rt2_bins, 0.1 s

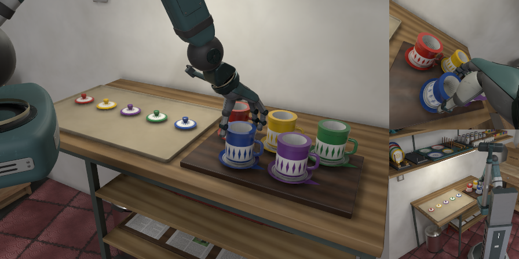R 577 44 120, 0 0 -100, 100 5 0, 89, tips 15 -5 124, 22 99 125, 4 99 126. Base. Camera 162 -597 484, 37 82 -44, 91 -41 0

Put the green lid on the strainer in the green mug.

0 128 128 129 128 128 128 19 128 128 128 128 128 128 128 128 128 128 128 128
